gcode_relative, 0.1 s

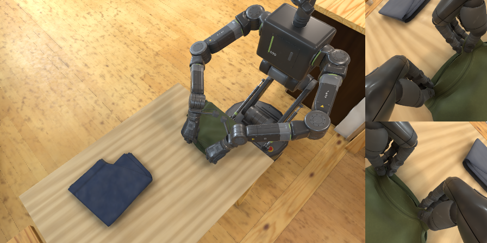R 637 -45 789, -12 8 -99, 93 35 -8, 0, tips 17 37 124, 22 53 126, 2 50 126, -12 47 122, -28 49 110. L 633 72 789, -12 -8 -99, -94 34 8, 0, tips 16 -39 124, 21 -52 126, 5 -48 125, -13 -47 122, -27 -49 109. Base. Camera 1111 375 1965, -36 -39 -85, -73 69 -1

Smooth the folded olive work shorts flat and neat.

T1 G91 G1 X-1.2 Y0.2 Z6.1 A0.1 B0.7 C0.0 S0.0
T2 G91 G1 X-1.0 Y-0.3 Z5.9 A0.1 B0.9 C0.0 S0.0
